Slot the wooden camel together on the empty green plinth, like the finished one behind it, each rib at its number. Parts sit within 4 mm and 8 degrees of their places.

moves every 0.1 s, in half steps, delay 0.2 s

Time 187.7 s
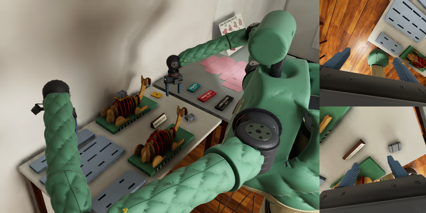C536 R528775667505599486594499533094e641669670 L419694461500600500533500595110e467656345

R460554603490552500500e429542504
R458552604490552500500e425544503
R461554601490552500500e424554499
R458550606490552502500e421560495
R459550601491548504500e416560490
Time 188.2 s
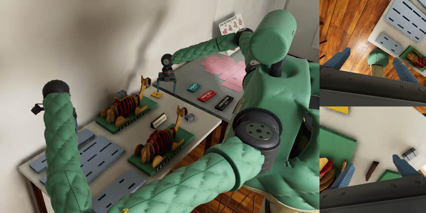C536 R517790694497597475599499486098e626679671 L419695461500600500533500595110e467656344

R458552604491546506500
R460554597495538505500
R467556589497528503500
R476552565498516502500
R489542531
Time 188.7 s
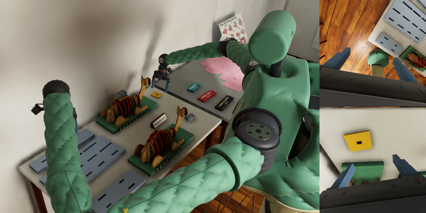C536 R506804722484594470587499451098e604695667 L419694461500600500533500595110e467656344

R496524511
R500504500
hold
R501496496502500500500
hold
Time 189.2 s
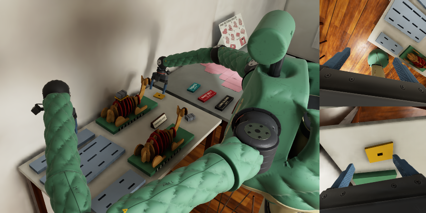C536 R505811726483594470586500449098e597700665 L419694461500600500533500595110e467656344

R502496498
R505482497
R510466492
R530470479500502500500
R555488463
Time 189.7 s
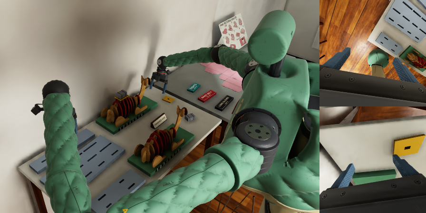C536 R505808726483594471586500449098e600698666 L419694461500600500533500595110e467656344

R552510466
R530524479
R508522490
hold
hold
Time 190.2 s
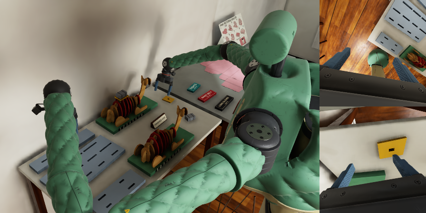C536 R514811720483594471586500448098e610696667 L419694461500600500532500595110e467656344

hold
hold
hold
hold
R502494498
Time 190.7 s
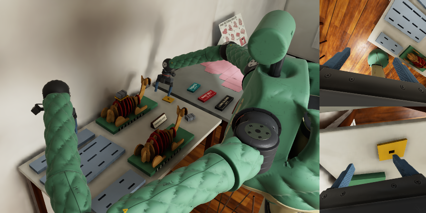C536 R514811720483594471586499448098e611696668 L419694461500600500533500595110e467656344

R502494498
hold
hold
hold
R502478498504516499484
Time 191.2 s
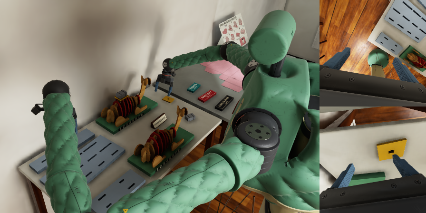C536 R514811720483594471586499448098e611696668 L419694461500600500533500595110e467656344

R502464500505532497500
R504458501509552494500
R505464497510566490500
R513472493510572488500
R516478490510574488500
